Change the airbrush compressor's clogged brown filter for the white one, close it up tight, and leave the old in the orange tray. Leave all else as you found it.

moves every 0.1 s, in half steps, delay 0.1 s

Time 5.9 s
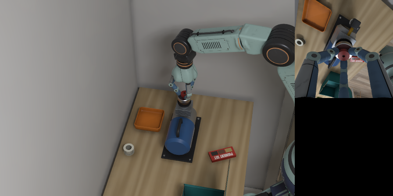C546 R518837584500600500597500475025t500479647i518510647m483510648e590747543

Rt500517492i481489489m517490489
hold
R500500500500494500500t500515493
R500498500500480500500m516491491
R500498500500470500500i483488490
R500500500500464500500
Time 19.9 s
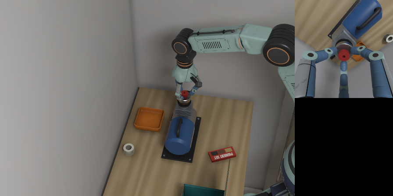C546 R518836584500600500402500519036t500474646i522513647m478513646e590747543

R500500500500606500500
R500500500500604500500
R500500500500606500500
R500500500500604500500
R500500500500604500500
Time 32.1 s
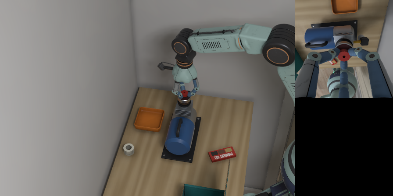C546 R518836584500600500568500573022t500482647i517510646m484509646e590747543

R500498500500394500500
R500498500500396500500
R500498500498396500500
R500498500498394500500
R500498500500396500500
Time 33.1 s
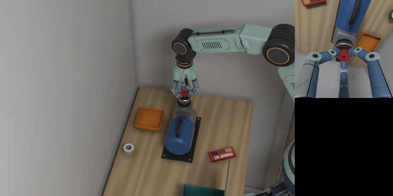C546 R518836584500600500404500527021t500482647i516510646m484510646e590747543

R500496498500394500500
R500496498500396500500
R500496498500396500500
R500496498500396500500
R502496498500396500500
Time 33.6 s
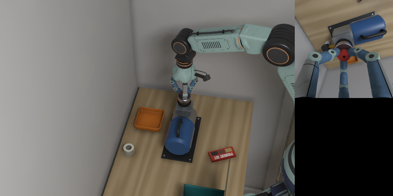C546 R518836584500600500424500435021t500481647i516510646m484509646e590747543

R502496500498394500500
R500496500498394500500
R500496498500396500500
R502496498500398500500
R502496498500396500500
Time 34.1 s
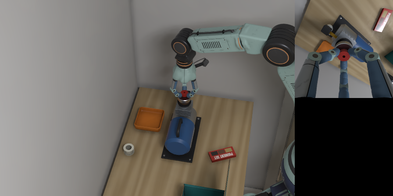C546 R518836584500600500512500401021t500481647i516509646m484509646e590747543

R502496500498396500500
R502494500498402500500
R502496500500438500500
hold
hold
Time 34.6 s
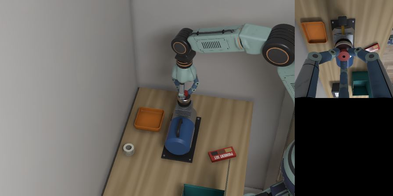C546 R518836584500600500570500429021t500481647i516509646m484509646e590747543

R502496498500500500500
Rt500513494i486490492m515492492
R502496500500504500500t500505498i495496498m505497498
R502496500500512500500t500499500i501501500m499501500
R500496500500532500500t500497500i503502500m497502500
R500498500500552500500t500496500i504503500m496502500
R500500500500574500500t500494499i505504499m494503500
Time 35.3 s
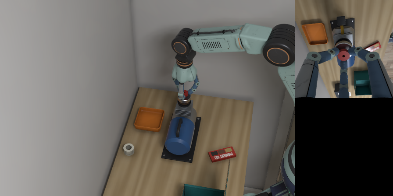C546 R518836584500600500558500418027t500478647i519510647m482511646e590747543

R500502500500590500500i504502500m496502500
R500502500500598500500t500498500i502501500
R500500500500598500500
R500500500500598500500
R500500500500598500500
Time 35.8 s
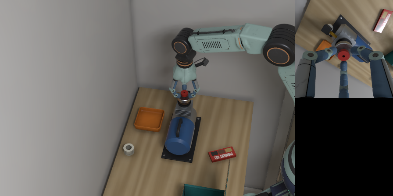C546 R518836584500600500486500401036t500474647i523513647m478513646e590747543

R500502500500600498500
R500502500500598498500
R500500500500598500500
R500500500502598500500
R500500500502598500500
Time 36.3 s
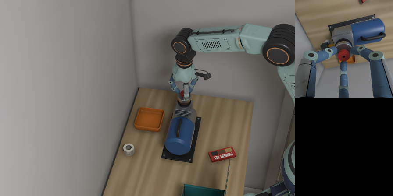C546 R518836584500600500409500459036t500474647i523513647m478513646e590747543

R500502500500598500500
R500502500500600500500
R500500500500594500500
R500500500500556500500
R500500500500520500500
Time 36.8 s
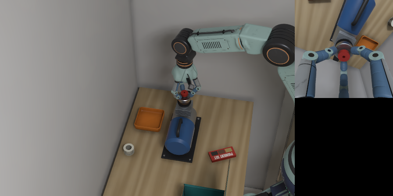C546 R518836584500600500410500543036t500474647i523513647m478513646e590747543

hold
hold
Rt500506499i496498500m504498500
hold
Rt500506500i496498500m504498500
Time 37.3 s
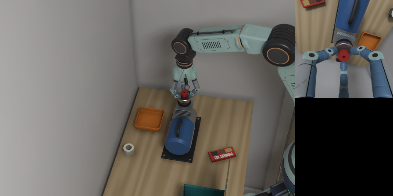C546 R518836584500600500412500547030t500478646i520512647m480512646e590747543

Rt500505500i495497500m504498500
Rt500499500m504498500
R500500500i495497500m500499500
Rt500505498i495497498m505497498
Rt500512496i488493493m512493494
R502500500500494500500t500514495i485492491m515492492
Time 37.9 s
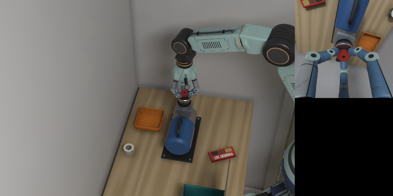C546 R518836584500600500412500547024t500481646i517509647m482510647e590747543

R500500500500466500500
R500498500500436500500m514491492
R500498500500418500500i486491492m515492492
R500498500500406500500
R500498500498402500500t500513494i486489491m517492491
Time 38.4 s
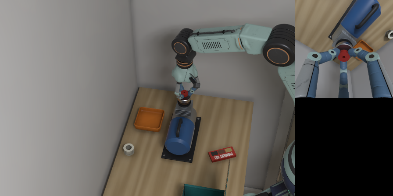C546 R518836584500600500401500489022t500482646i515510646m482509646e590747543

R500498500498404500500t500514493i484488490m519491490
R500498500500402500500t500516492i482487488m521490488
R500496500500402500500
R500496500500404500500
R500496498500404502500i482488489
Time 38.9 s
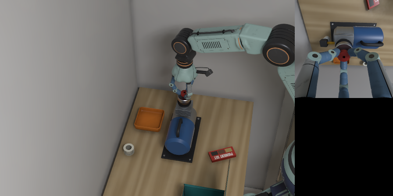C546 R518836584500600500446500416022t500482646i516510646m483510646e590747543

R500496498498402502500
R500496498498402500500
R500496498500402500500
R500494498500402500500m521491489
R500494498500402500500
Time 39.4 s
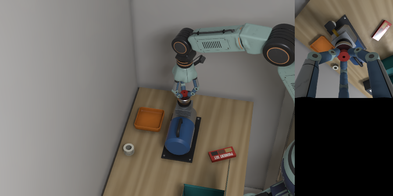C546 R518836584500600500526500403022t500482646i516510646m483509646e590747543

R500494498500408500500
R502494498500444500500
R502494498500480500500
hold
hold
